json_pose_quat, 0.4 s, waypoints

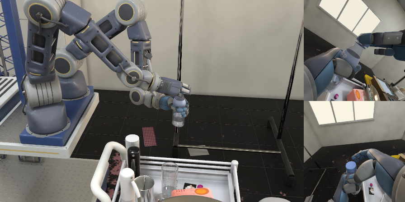R 684 -74 365, 31 76 -58, 93 -37 1, 53, tips 12 7 104, 20 72 105, 5 72 105, -8 33 55. L 702 -106 294, 39 -92 -1, -92 -39 -3, 0, tips 15 -33 99, 16 -42 100, 4 -34 101, -10 -40 99. Camera 714 -1183 913, -10 87 -48, 99 12 0
{"right": {"position": [0.684, -0.074, 0.365], "rotation": [0.256, -0.735, -0.498, -0.383], "gripper": 0.053, "thumb": [0.012, 0.007, 0.104], "index": [0.020, 0.072, 0.105], "middle": [0.005, 0.072, 0.105], "ring": [-0.008, 0.033, 0.055]}, "left": {"position": [0.702, -0.106, 0.294], "rotation": [0.379, 0.587, -0.402, 0.592], "gripper": 0.000, "thumb": [0.015, -0.033, 0.099], "index": [0.016, -0.042, 0.100], "middle": [0.004, -0.034, 0.101], "ring": [-0.010, -0.040, 0.099]}}

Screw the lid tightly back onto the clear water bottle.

{"right": {"gripper": 0.052, "thumb": [0.011, 0.007, 0.104], "ring": [-0.008, 0.034, 0.055]}, "left": {"thumb": [0.021, -0.071, 0.073], "index": [0.017, -0.029, 0.093], "middle": [0.005, -0.025, 0.096], "ring": [-0.009, -0.038, 0.098]}}
